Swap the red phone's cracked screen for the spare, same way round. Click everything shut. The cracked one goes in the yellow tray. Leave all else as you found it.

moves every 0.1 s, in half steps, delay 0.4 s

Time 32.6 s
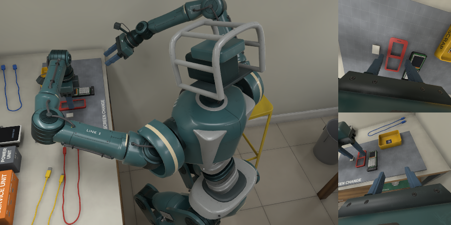C548 R446704508423561482478500597055e554635508 L418719457499600500478500598059e429664383

L500512500
hold
hold
hold
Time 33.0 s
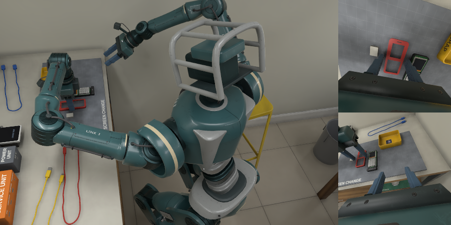C548 R446704508423561482478500597055e554635508 L418724458500600500477500597059e428666383

L500500500500500500460
L500500500500500500460
L500500500500500500460
L500500500500500500490
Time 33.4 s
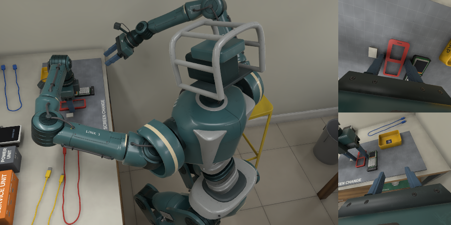C548 R446704508423561482478500597055e554635508 L418725458499600500477500597059e428666383

L500500500500500500490
L500500500500500500490
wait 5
L500480500
L500462506
L503464532
L508478560500502500500
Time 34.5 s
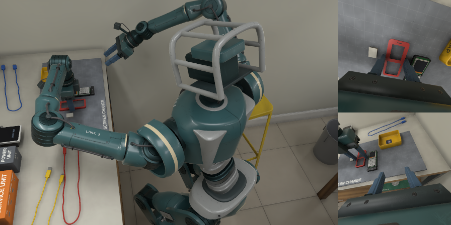C548 R446704508423561482478500597055e554635508 L418725458499600500477500597049e428666383

L510492573e516486576
L510498570e517492571
L506510551
L503520530
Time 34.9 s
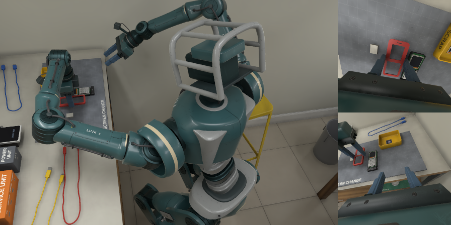C548 R446704508423561482478500597055e554635508 L418719462500600500477500597049e429664389

L501516511
hold
L500500500
hold
